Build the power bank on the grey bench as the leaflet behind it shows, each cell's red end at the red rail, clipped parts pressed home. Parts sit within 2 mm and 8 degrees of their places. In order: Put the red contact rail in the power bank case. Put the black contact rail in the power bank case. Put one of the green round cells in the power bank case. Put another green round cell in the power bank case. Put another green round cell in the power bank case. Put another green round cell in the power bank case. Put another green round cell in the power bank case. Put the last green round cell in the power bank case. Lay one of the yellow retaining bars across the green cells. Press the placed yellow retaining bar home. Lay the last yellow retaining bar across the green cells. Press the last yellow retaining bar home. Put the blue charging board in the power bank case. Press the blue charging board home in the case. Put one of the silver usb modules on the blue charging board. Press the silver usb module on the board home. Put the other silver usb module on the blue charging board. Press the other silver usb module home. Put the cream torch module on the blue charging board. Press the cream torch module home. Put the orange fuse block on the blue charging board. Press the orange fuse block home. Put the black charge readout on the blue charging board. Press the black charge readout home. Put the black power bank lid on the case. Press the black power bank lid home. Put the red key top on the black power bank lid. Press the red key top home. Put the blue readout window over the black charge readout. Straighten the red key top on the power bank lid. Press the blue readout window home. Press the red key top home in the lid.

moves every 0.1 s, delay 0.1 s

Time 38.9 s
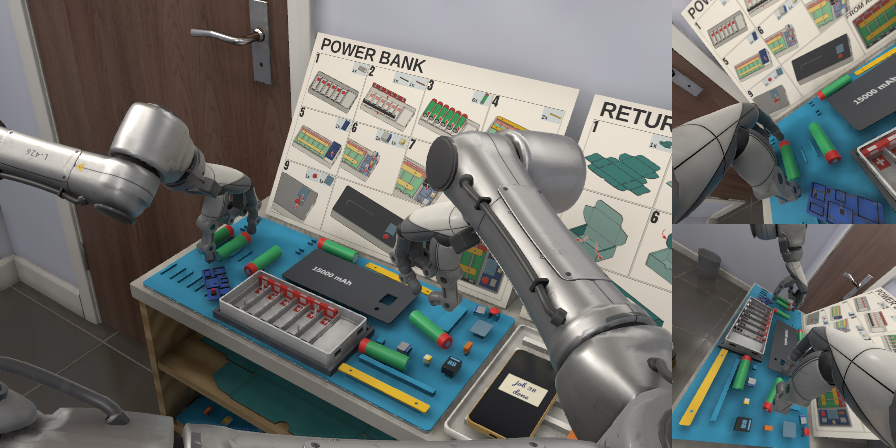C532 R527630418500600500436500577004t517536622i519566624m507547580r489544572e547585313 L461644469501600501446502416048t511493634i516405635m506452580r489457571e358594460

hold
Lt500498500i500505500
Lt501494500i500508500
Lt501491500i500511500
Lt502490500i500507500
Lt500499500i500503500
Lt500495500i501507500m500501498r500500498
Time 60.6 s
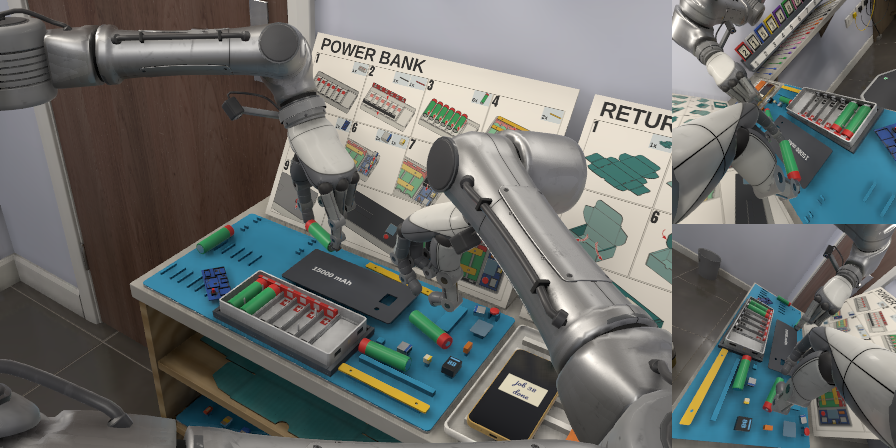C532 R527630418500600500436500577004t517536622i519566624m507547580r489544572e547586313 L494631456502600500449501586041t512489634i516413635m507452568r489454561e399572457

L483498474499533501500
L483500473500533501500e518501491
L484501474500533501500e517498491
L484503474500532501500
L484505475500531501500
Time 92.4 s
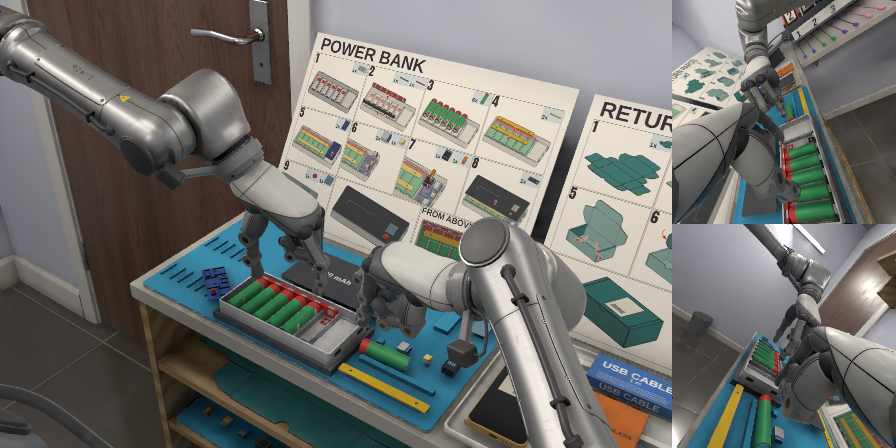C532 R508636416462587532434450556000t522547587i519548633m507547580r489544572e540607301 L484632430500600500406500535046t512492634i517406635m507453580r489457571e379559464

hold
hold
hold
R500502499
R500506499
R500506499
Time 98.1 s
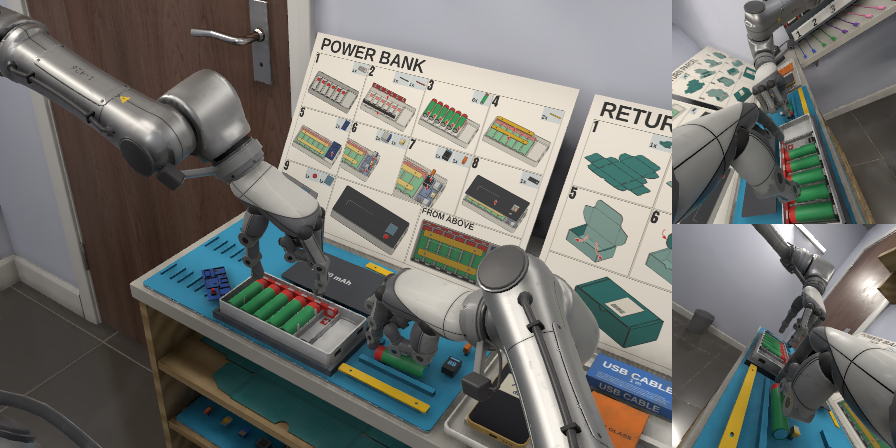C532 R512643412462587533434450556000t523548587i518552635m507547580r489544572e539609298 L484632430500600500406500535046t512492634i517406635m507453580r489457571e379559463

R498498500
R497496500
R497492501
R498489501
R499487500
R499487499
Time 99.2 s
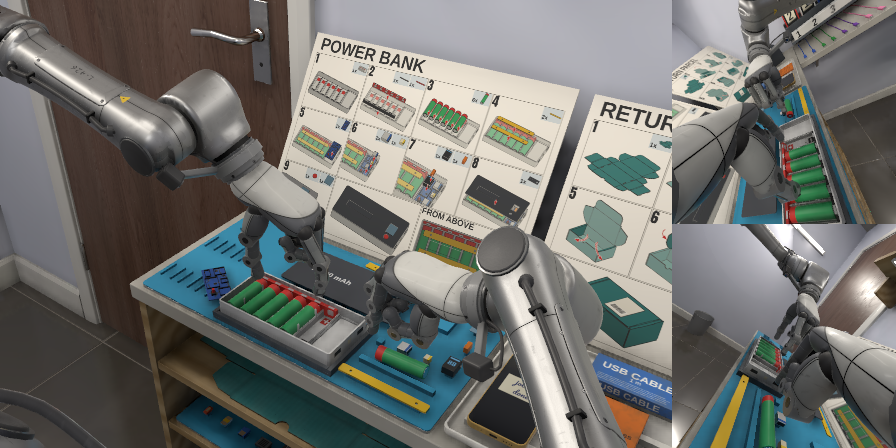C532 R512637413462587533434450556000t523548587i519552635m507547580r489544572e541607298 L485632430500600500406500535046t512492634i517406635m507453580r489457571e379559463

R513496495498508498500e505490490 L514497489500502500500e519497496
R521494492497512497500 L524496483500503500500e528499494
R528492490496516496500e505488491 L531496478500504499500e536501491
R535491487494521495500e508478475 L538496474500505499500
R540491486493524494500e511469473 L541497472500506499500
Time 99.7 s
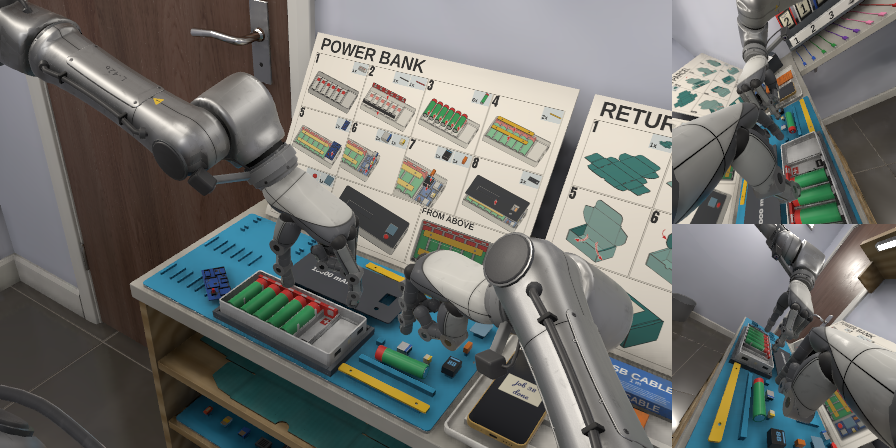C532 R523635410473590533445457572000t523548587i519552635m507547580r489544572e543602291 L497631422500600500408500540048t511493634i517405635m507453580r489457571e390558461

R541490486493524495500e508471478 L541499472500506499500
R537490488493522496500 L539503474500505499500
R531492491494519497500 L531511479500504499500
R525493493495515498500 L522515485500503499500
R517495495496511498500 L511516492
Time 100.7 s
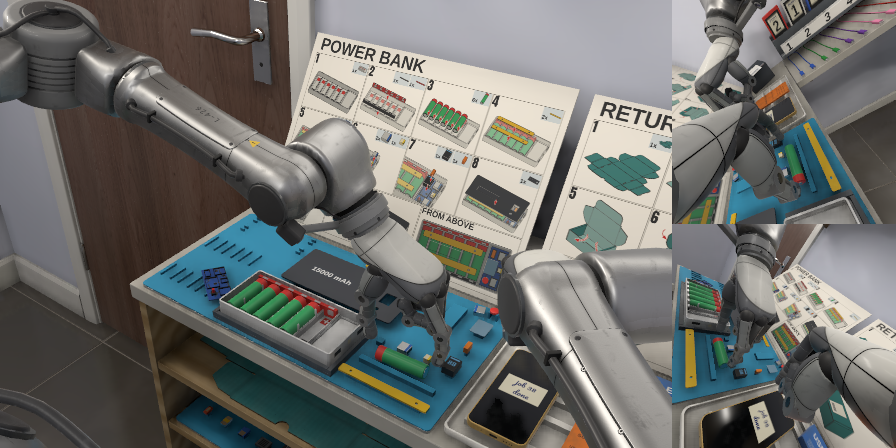C532 R549630402496597526484474595000t523548587i519552635m507547580r489544572e547587278 L519639407501600499413501549048t511493634i517405635m507453580r489457571e417566449

hold
L499503500
L499507500
L498509500
L498508499
L499505499
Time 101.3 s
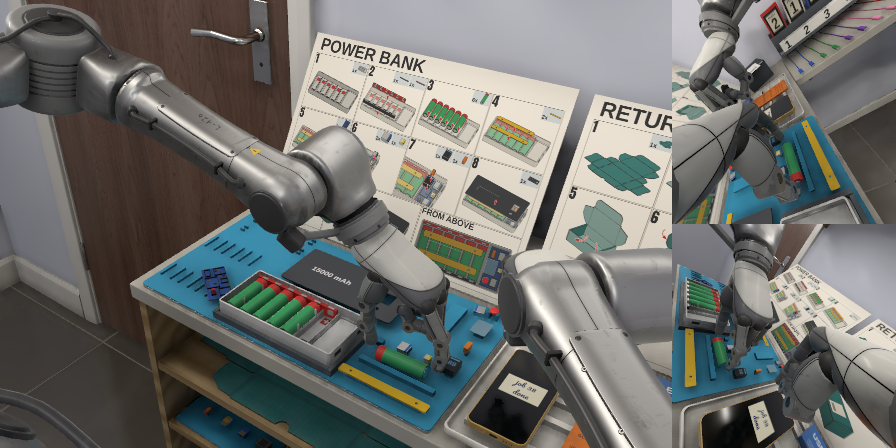C532 R549630402496597526484474595000t523548587i519552635m507547580r489544572e547587278 L519642407501600499413501549048t511493634i517405635m507453580r489457571e417568448

L499503499
hold
L498500500
hold
hold
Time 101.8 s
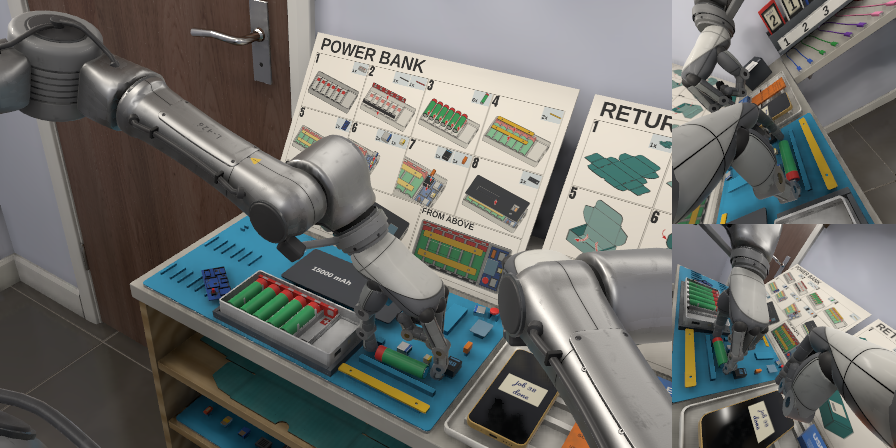C532 R549630402496597526484474595000t523548587i519552635m507547580r489544572e547587278 L519644407501600499413501549048t511493634i517405635m507453580r489457571e417569448

L499499500
hold
Li500503500
Lt501496500i500507500
Lt501493500i500510500
Lt502490500i500511500
Lt500501500i500501500
Lt500497500i500505500r500500499
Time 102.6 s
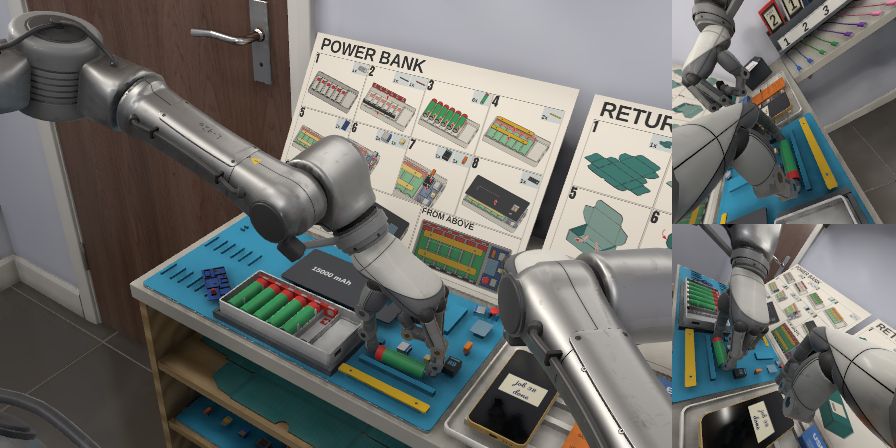C532 R549630402496597526484474595000t523548587i519552635m507547580r489544572e547587278 L519644407501600499413501549041t512489634i516412635m507453580r489457571e417570448

Lt500492500i501509500m500500497r500500497
Lt500490500i501511500
Lt500490499m500500496r500500497
Lt500490499m500500497r500500497
Lt500490499m500500497r500500497
Lt500490500m500500497r500500497
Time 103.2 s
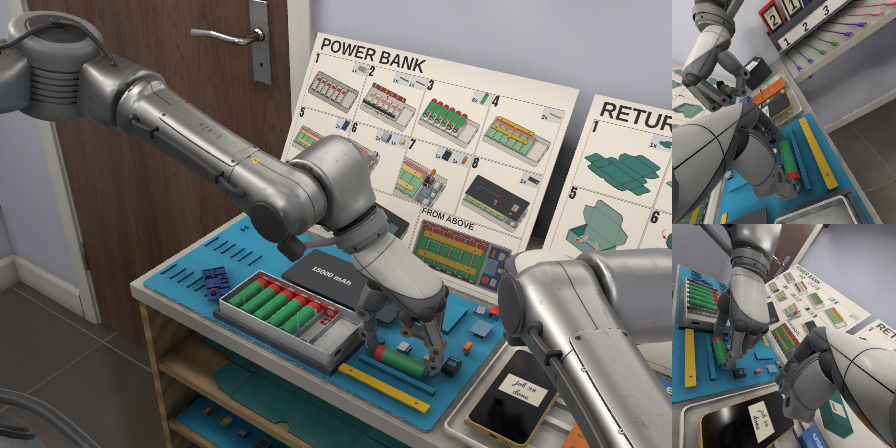C532 R549630402496597526484474595000t523548587i519552635m507547580r489544572e547587278 L519644407501600499413501549040t512490634i517413636m507453576r489457568e417570448

Lt500490500m500500497r500499497
Lt500490500m500500497r500499497
Lt500490500m500500497r500499497
Lt500490499m500500497
Lt500490499m500499497r500499498
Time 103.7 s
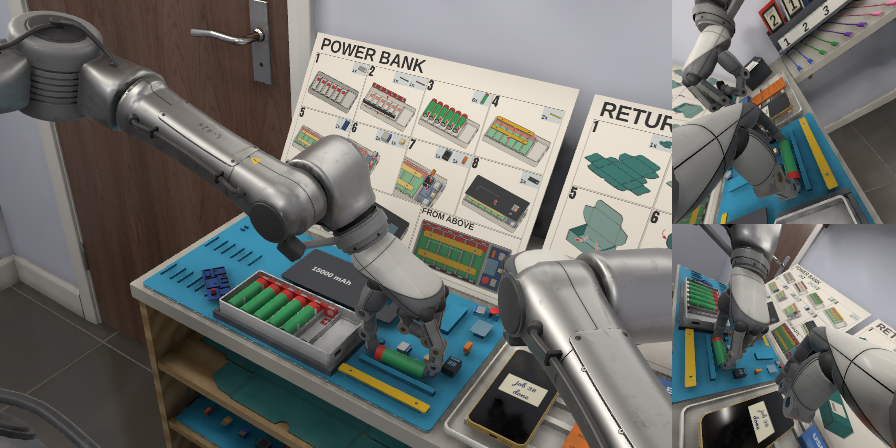C532 R549630402496597526484474595000t523548587i519552635m507547580r489544572e547587278 L519644407501600499413501549040t512489634i517413636m507453571r489456563e417570448

Lt500490499
Lt500490500r500498499
Lt500490500
L498498499t500490500
Lt500490500
L499496500t500490499
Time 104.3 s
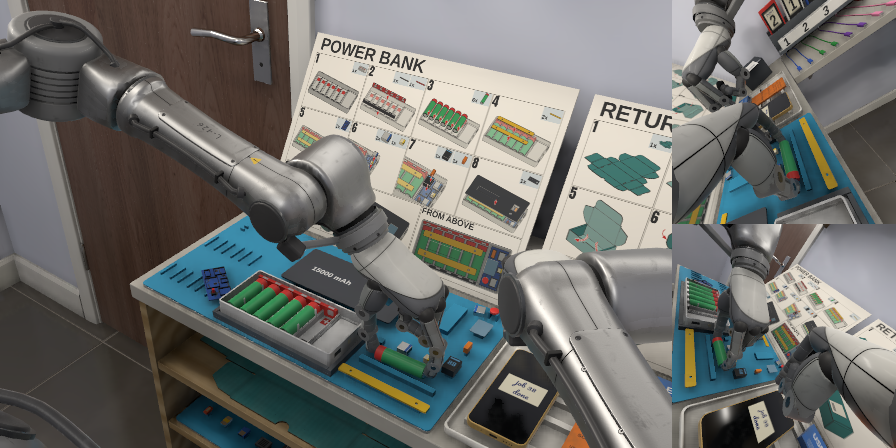C532 R549630402496597526484474595000t523548587i519552635m507547580r489544572e547587278 L519644407501600499413501549041t512489634i517413636m507452568r489453560e417569448

L499493500500501500500t500490499
L497486501500504500500t500490499e501490500
L494481502500507500500t500490500e498488502
L490482504500514500500t500490500e498492502
L486486507500521500500t500490500
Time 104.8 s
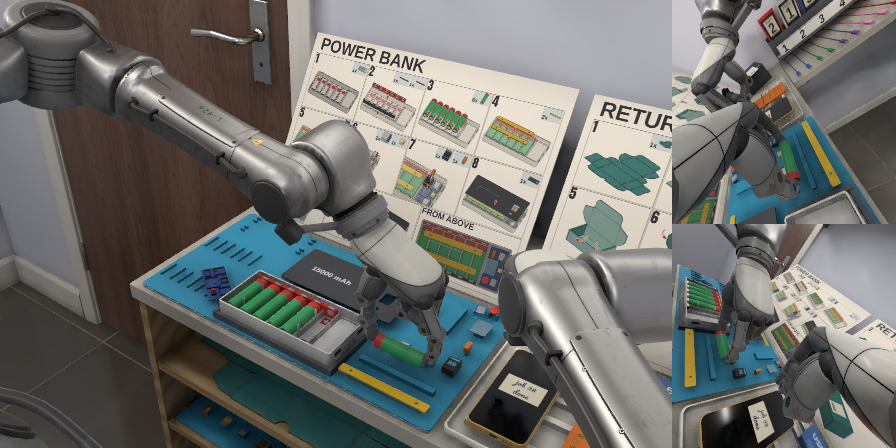C532 R549630402496597526484474595000t523548587i519552635m507547580r489544572e547587278 L519639408501600499416501554041t512489634i517413636m507452568r489453560e416566449

L483488509500528500500t500490499
L480491509500532500500t500490499
L480493509499533501500t500490499
L480495510500533501500t500490500
L480497510500534501500t500490500e513505490
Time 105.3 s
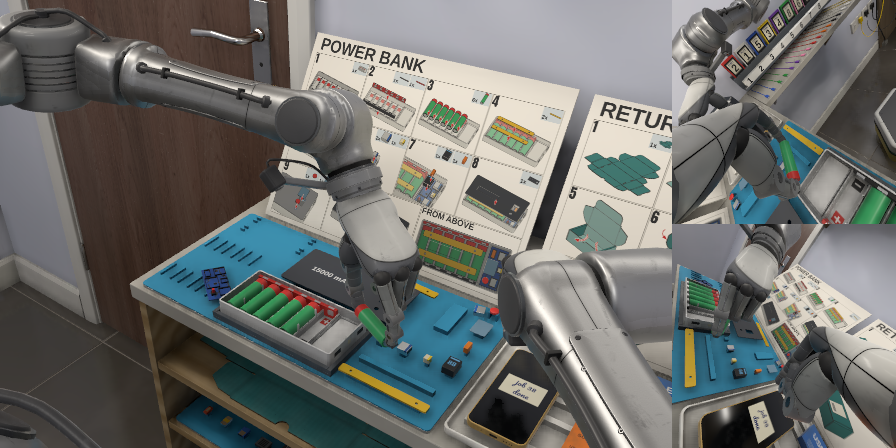C532 R549630402496597526484474595000t523548587i519552635m507547580r489544572e547587278 L510633413502600499452502588041t512489634i517413636m507452568r489453560e415569450

L480498510500534501500t500490500
L480498510500534502500t500490500
L480500510500533502500t500490499
L480501509500531501500
L482502508501529501500e516501488
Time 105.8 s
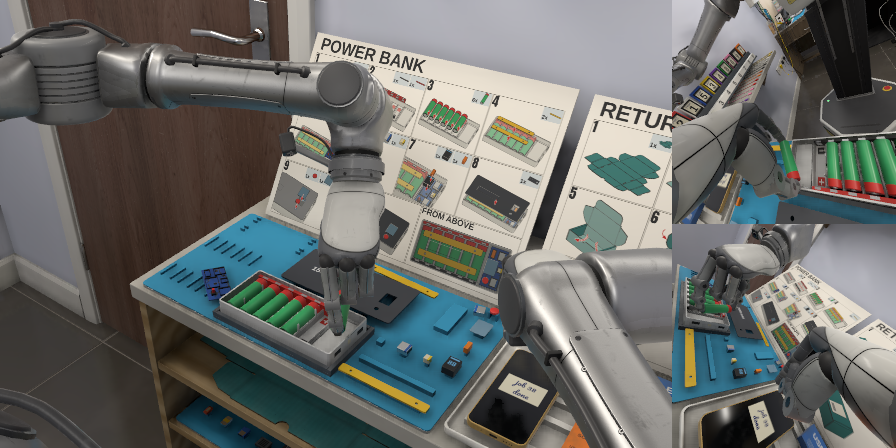C532 R549630402496597526484474595000t523548587i519552635m507547580r489544572e547587278 L501633418501600498506502600041t512489634i517413636m507452568r489453560e421571445

L484504508501525501500e515500489
L487505506501520501500e512500491
L491507504501513501500
L494508502501507501500
L496505501500503501500
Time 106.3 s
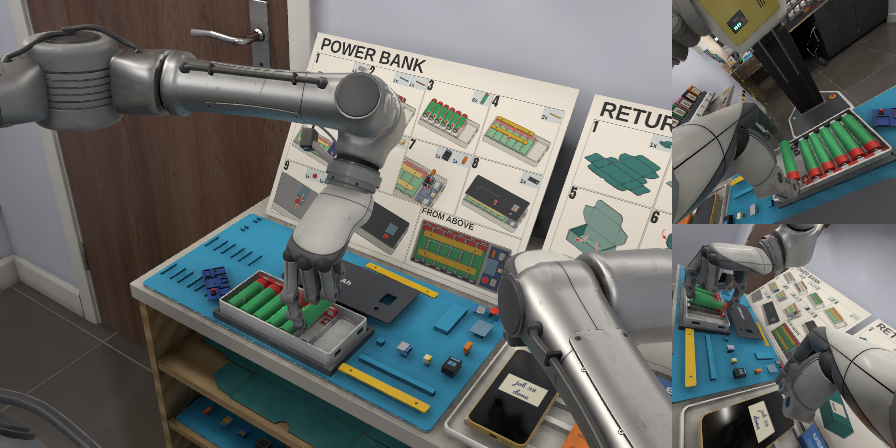C532 R549630402496597526484474595000t523548587i519552635m507547580r489544572e547587278 L493635422500600499551501586041t512489634i517413636m507452568r489453560e424572442

L498501500
hold
hold
L499500499
L499501498501499500500
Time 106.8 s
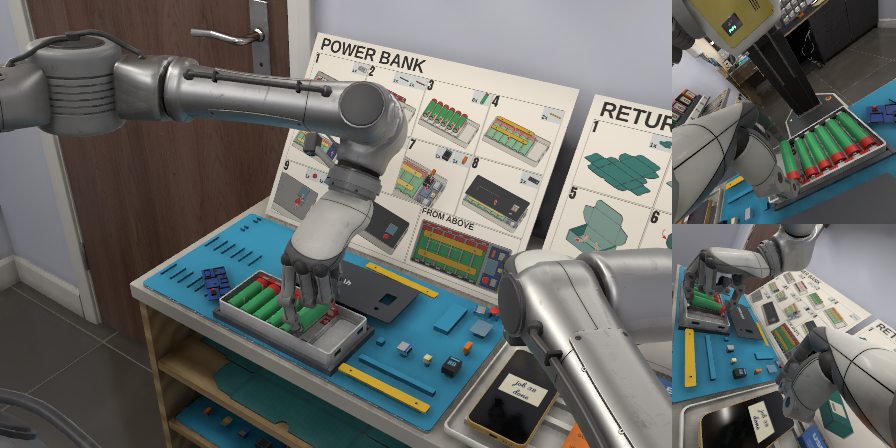C532 R549630402496597526484474595000t523548587i519552635m507547580r489544572e547587278 L493637422499600499553502585041t512489634i517413636m507452568r489453560e425573442

L498502498
L498502499
hold
L499501500500500499500
hold
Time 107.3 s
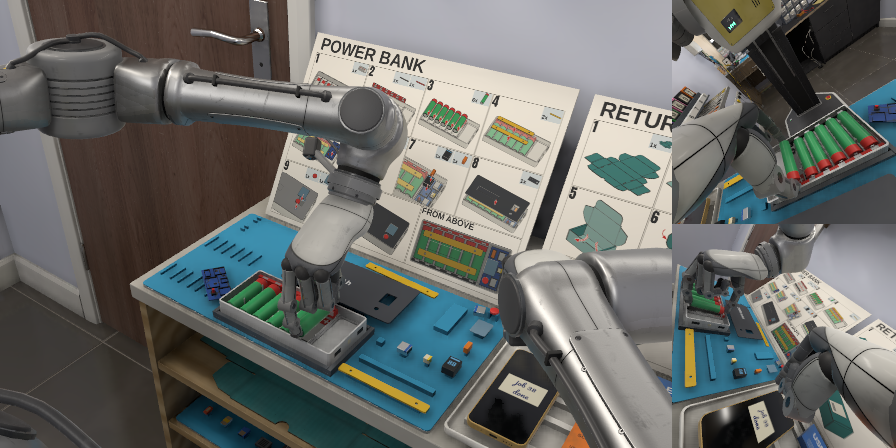C532 R549630402496597526484474595000t523548587i519552635m507547580r489544572e547587278 L493638422499600499553501585041t512489634i517413636m507452568r489453560e425573441

hold
hold
Rt499500508i499509502
Rt496492531i498528505
Rt490467546i497547503
Rt488448537i499550497
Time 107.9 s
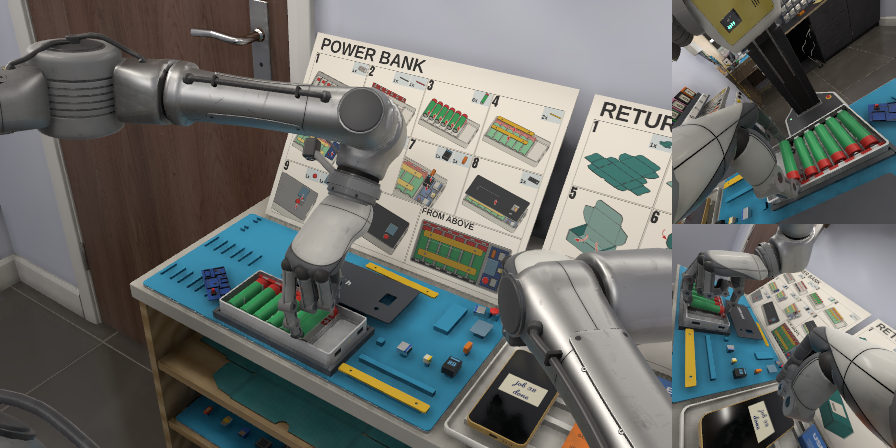C532 R549630402496597526484474595000t522548597i517562637m507547580r489544572e547587278 L493638422499600499553501585041t512489634i517412636m507452568r489453560e425574442

Rt491453517
Rt495470501
Rt498488498
Ri500506498
Rt501503500i500502499 Lt500493500i500508499
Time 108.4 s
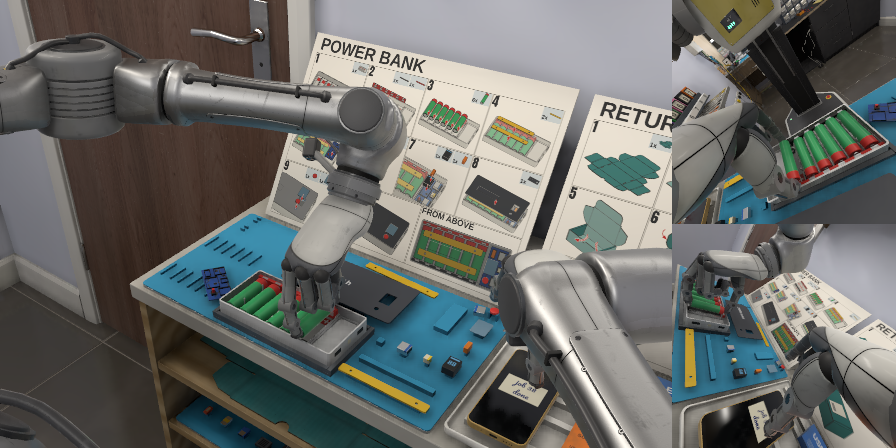C532 R549630402496597526484474595070t509490633i516607636m507547580r489544572e547587278 L493638422499600499553501585041t512489634i517412636m507452568r489453560e425574442

R497499499500501500500t501507501i500498500 Lt500498500i500503500
R495498499499502500500t502510501i500495500 Lt500501500i500499500
R493498499499503500500t502510500i500494499 L498499499
R492498500499504500500t502510500 Lt500501500i500499500
R491498499499505500500t502509497 L498498500t499503500i500495500m500501503r500501503
R490498499499506500500t502509494i500497499 L499497500m500501506r500502506
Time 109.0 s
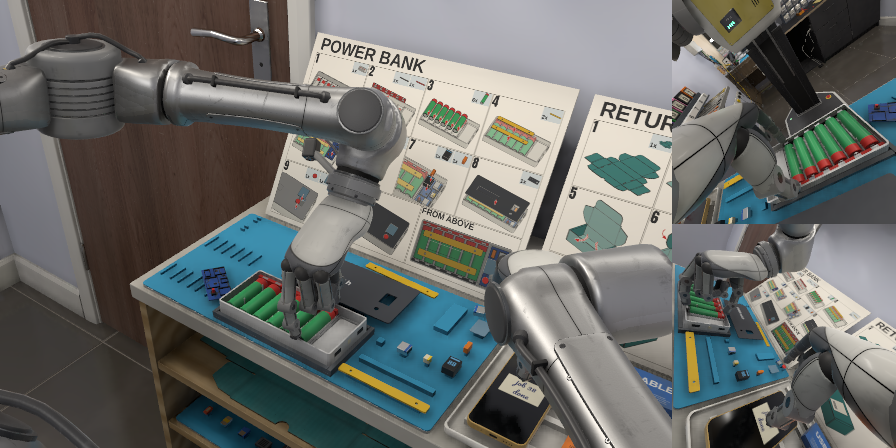C532 R548630401496597525487475596054t511502634i516598637m507547580r489544572e546587277 L493638422500600499553501585042t512490634i517411636m507452568r489453560e425574442

R488498499498506500500t503510491i500493497 L499494499i500496500m500500506r500503507
R487498499498507500500t503510491i500490493 L499492499500499500500m500500507r500502507
R487498498498508500500t502510494i499490490 L500494501500494500500m500500506r500501505
R486498498498508500500t502509497i500491491 L501496503500488500500
R484498499498509501500i500491495 L502496504500481500500m500500503
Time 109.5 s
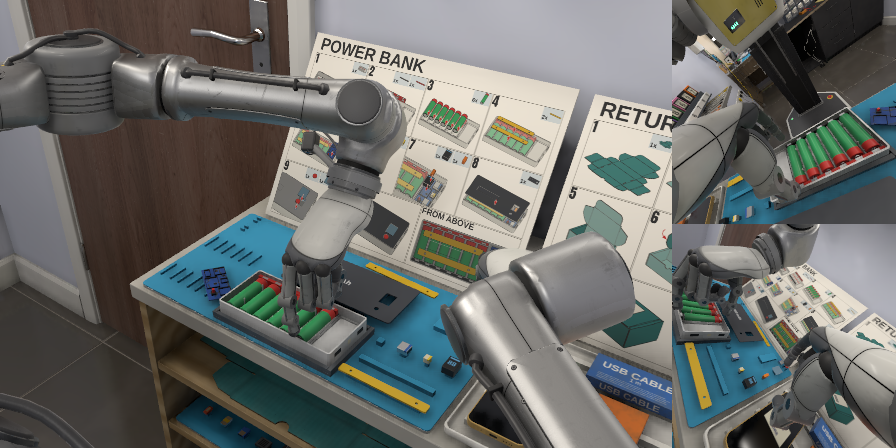C532 R542629401499598522501478598031t515520623i516587629m507547580r489544572e545592277 L493636422499600499549501587047t512493634i517406636m507453577r489457570e424572442

R483498499498510501500i501490498 L504496506500476499500r500500501e488500510
R482498498497510501500i501490500 L505496507500471499500e483498513
R481499498497511501500t500502500i501490500 L506495507500467499500e480498515
R482500498497511501500t501503500i501494500e498511512 L506495508500466499500e477498515
R482500498498511501500t501505500i501494500e498509512 L506495508500466499500e477497514
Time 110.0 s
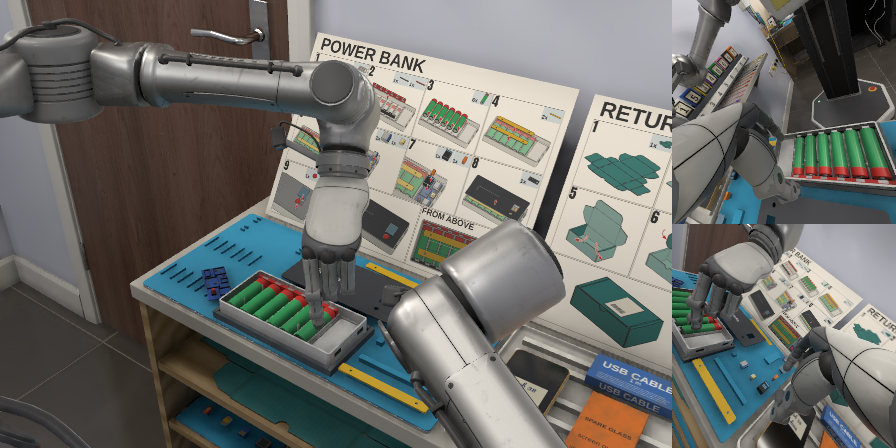C532 R533629400501598517520483597017t516526622i518572624m507547580r489544572e543598280 L496634425500600500504500600047t511493634i517406636m507453580r489457571e416571449

R481499498498512501500t501508500i500495500e497512515 L507495508500465499500e477496513
R481500498497512501500t501505500i500496500 L507495507500465499500e476492513
R482502498497511501500t501505500 L506495508500465499500
R482503498497510501500t500502499i500497498 L506495508500466499500
R483503498498510502500t500506498i501492497m500500498r500500498 L507495507500468499500
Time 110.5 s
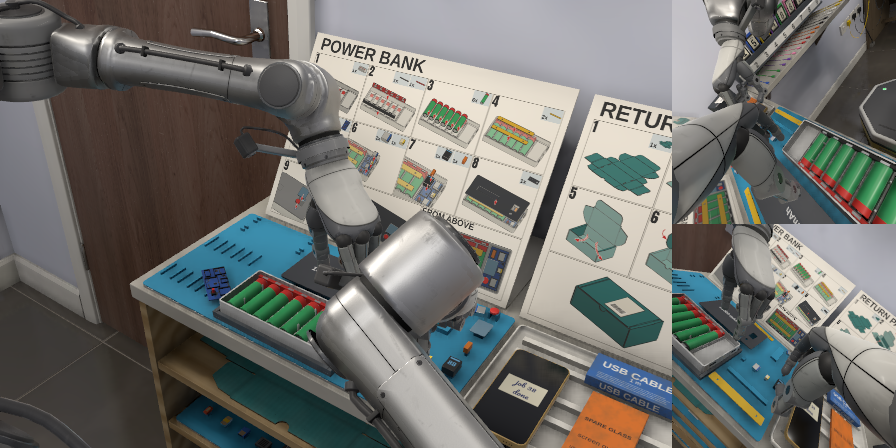C532 R524629398501599513541487590006t517534622i518566624m507547580r489544572e542605287 L501632429499600500443499582047t511493634i517406636m507453580r489457571e404567456

R484504499498510502500t500502500i500499500m500501500r500500499 L506495506500470498500e489482505
R485507499498509501500t500504499i500497499m500501500 L505495505500474498500
R486508499498508501500t500499501i500503501m500501502r500500501 L503496504500479499500
R489509498498506501500m500500501 L502498503500485499500
R492509499499505501500i500502501 L501498502501490499500
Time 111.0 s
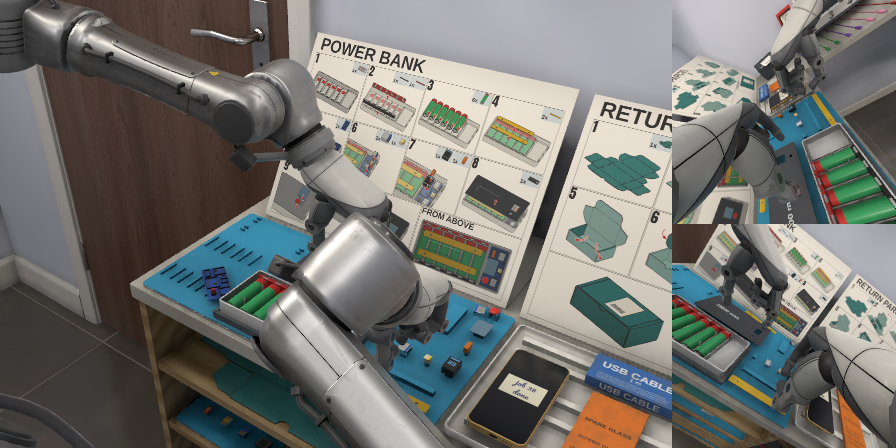C532 R516633397500600510556492582001t518538621i519563623m507547579r489544571e538612295 L504630433499600499410500544047t511493634i517406636m507453580r489457571e398558458

R494510499 L500499501501495500500
R495510499499502500500
R497508499
R498507500 L499499499500500499500
R498506500
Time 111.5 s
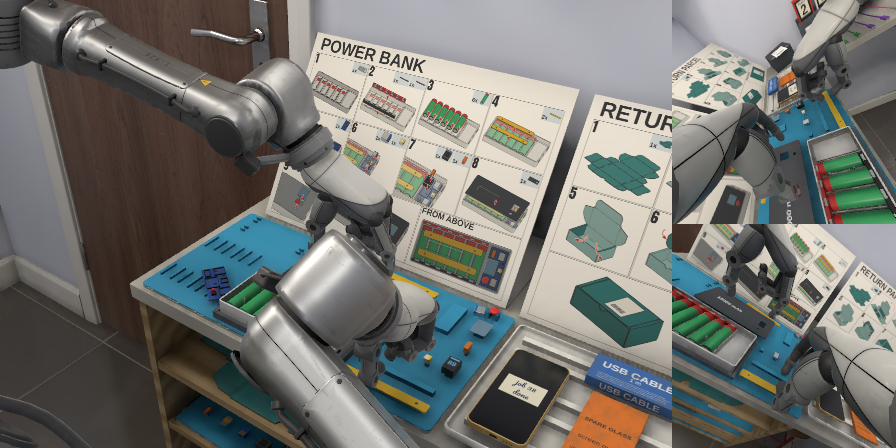C532 R514638397500600508561494579003t517537622i519564624m507547580r489544571e536616296 L505630433500600500406500535047t511493634i517406636m507453580r489457571e398557458

R499505500
R499504499
R499503499
hold
R499499500
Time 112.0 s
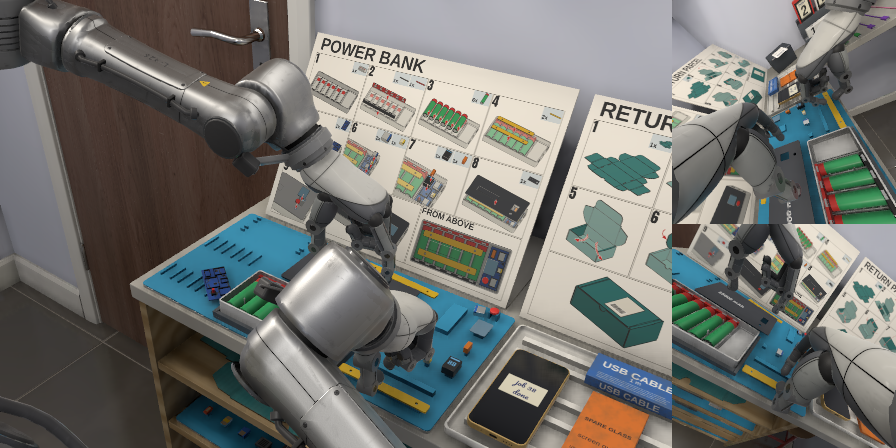C532 R514641397500600508561494579003t517537622i519564624m507547580r489544571e535618295 L505630433500600500406500535047t511493634i517406636m507453580r489457571e398558458

hold
hold
Re507489501
Re517471502
R499499500e523458503
Re522454504
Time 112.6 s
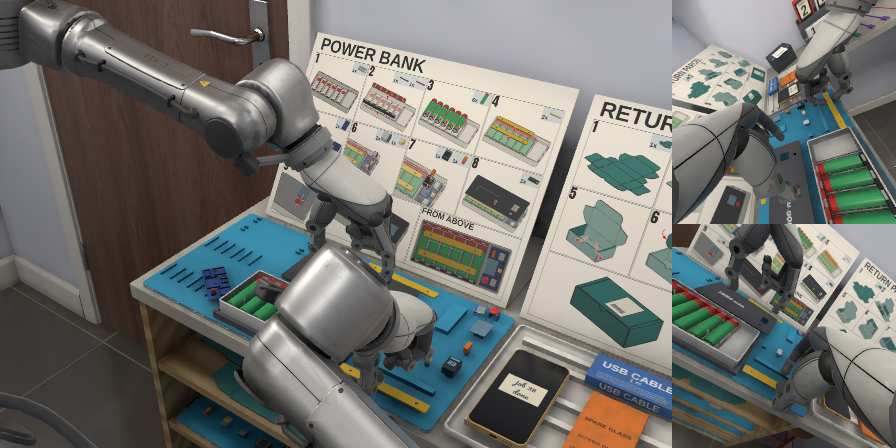C532 R514641397500600508561493579003t517537622i519564624m507547580r489544571e538612295 L505630433500600500406500535047t511493634i517406636m507453580r489457571e398558458

Re519454506
Re516455507
Re513457509
Re509467507
R499499499
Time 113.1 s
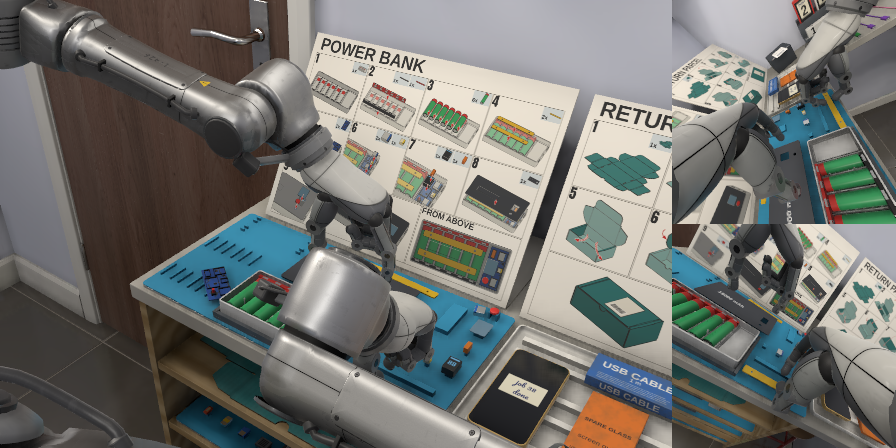C532 R514641397500600509561493579003t517537622i519564624m507547580r489544571e548588298 L505630433500600500406500535047t511493634i517406636m507453580r489457571e398557458

R499499499
hold
hold
R498503500500501500500
R498507500
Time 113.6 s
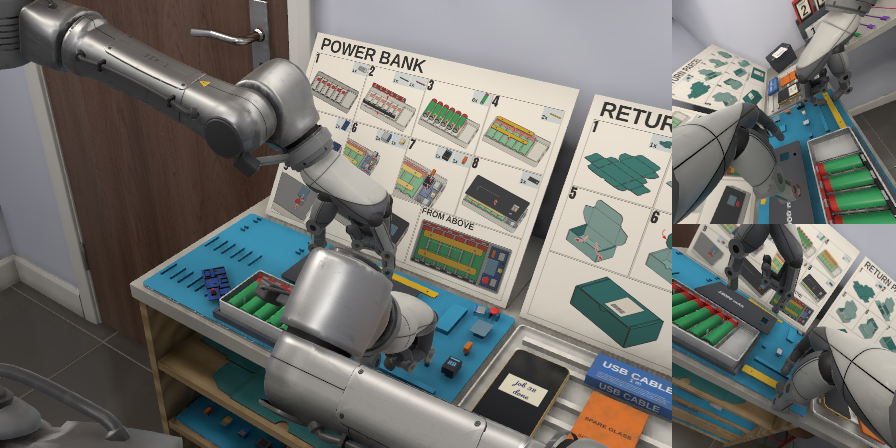C532 R514641397500600509561493579003t517537622i519564624m507547580r489544571e548585299 L505630433500600500406500535047t511493634i517406636m507453580r489457571e398557458

R498509500
R499508499
R499506499
R499503500
R499501500
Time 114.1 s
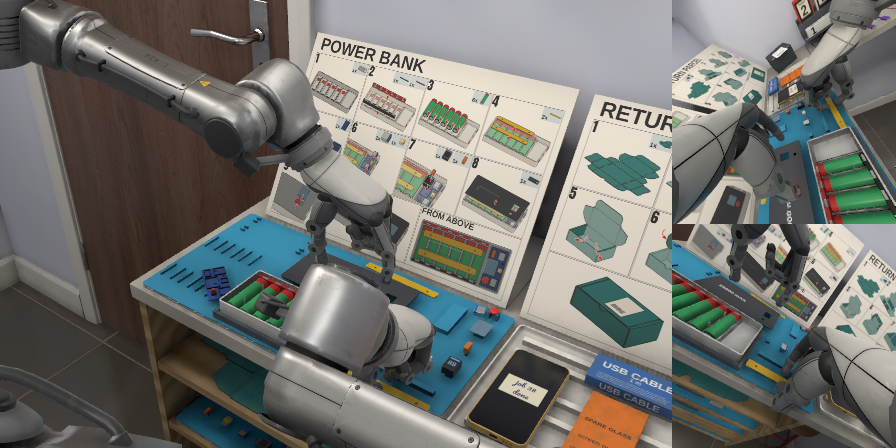C532 R513646397500600508562494578003t517537622i519564624m507547580r489544571e548588299 L505630433500600500406500535047t511493634i517406636m507453580r489457571e398557458

hold
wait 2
R499500499t500503500i500496500
Rt501504500i500495500
Rt501505500i500495500
Rt501505500i501494500
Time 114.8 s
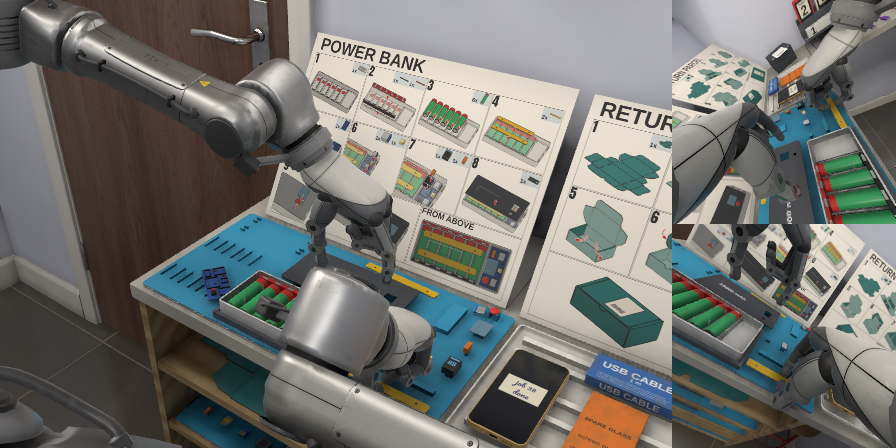C532 R514646397500600509562493578000t518539622i519562624m507547580r489544571e548588299 L505630433500600500406500535047t511493634i517406636m507453580r489457571e398557458

Rt500502500i500498499
R500500500t500504498i501495497m500500498r500500498
Rt501505497i501495496m500500496r500500497
Rt501507497i501493496r500500497
Rt501508498i501492497m500500497r500500497
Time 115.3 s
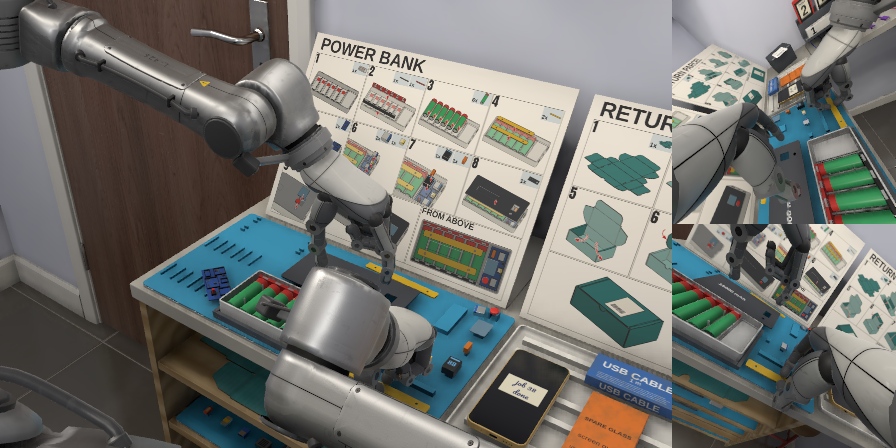C532 R514646397500600509562493578000t518539622i519561624m507547577r489544569e548588299 L505630433500600500406500535047t511493634i517406636m507453580r489457571e398557458

Rt501508498m500500497r500500497
hold
Rt501508497m500500497r500501497
Rt501508497m500500497r500501497 L497500501
R499499499 L492499505
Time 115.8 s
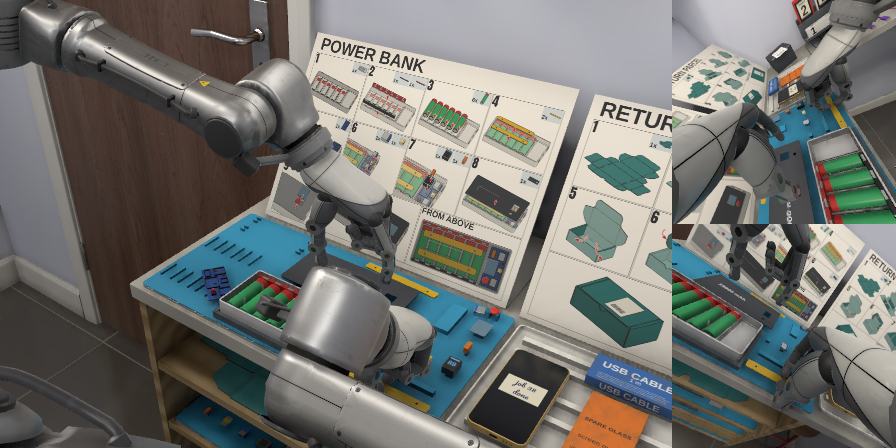C532 R514646397500600509562493578000t518539623i519560625m507547573r489544565e548588299 L505630433500600500406500535047t511493634i517406636m507453580r489457571e398557458

Rt501508497m500500497r500501497 L485499510
R498496500 L476499516
R498493500 L468499521e473495508
R498487501t501508497m500501498r500501498e502491504 L462499525
R496480503e503485508 L459499528
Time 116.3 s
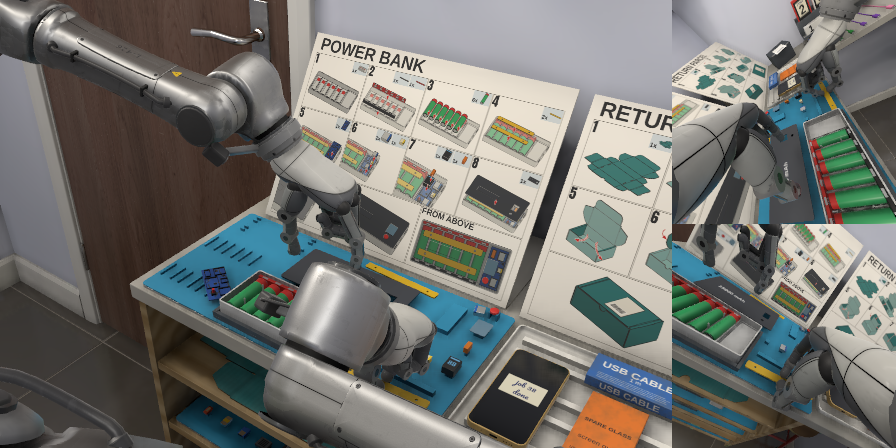C532 R514645397500600509562493578000t518539623i519560625m507547569r489546561e548588299 L494630441501600500406501535047t511493634i517406636m507453580r489457571e388556461

R489476512 L458499529
R482477521 L460500528
R475482531 L466500524
R471489537 L472500519
R469495538e485505554 L479499513
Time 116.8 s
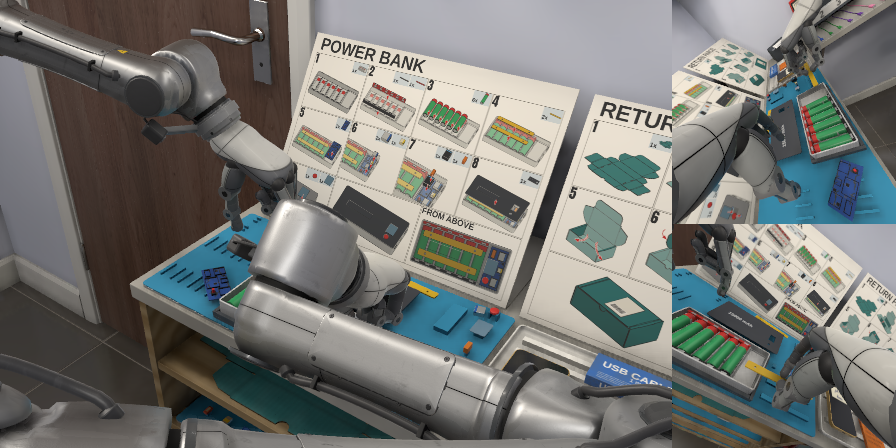C532 R505634408500600509562494578000t518539623i519560625m507548568r489546560e547584311 L474630456501600500406501535047t511493634i517406636m507453580r489457571e367555465

R468498538500500500500e483506551 L486499508
R469501537e480507548 L494498503
R472505534e479508542 L498499501
R476507528e481508533
R481509522 L500499498
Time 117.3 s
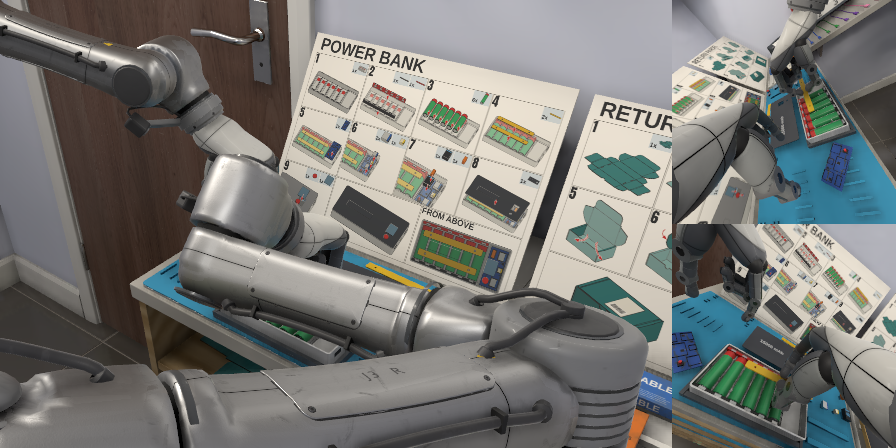C532 R489635428499600508562494578000t518539623i519561625m507548568r489546560e538587338 L469630460501600500406501535047t511493634i517406636m507453580r489457571e361554465

R488509513
R494508506
R498505501
hold
hold
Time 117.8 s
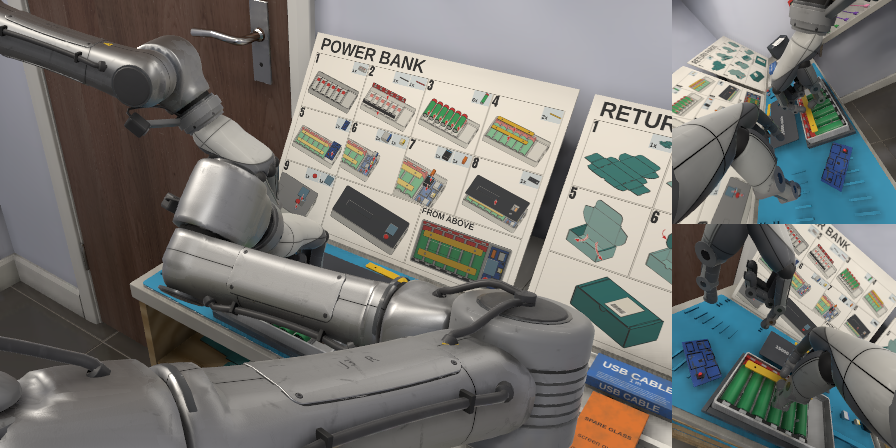C532 R484639433500600508562494578000t518539623i519561625m507548568r489546560e532591346 L469630459500600500406500535047t511493634i517406636m507453580r489457571e361554465

hold
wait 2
R501499498 L501499498
hold
hold
R500500499
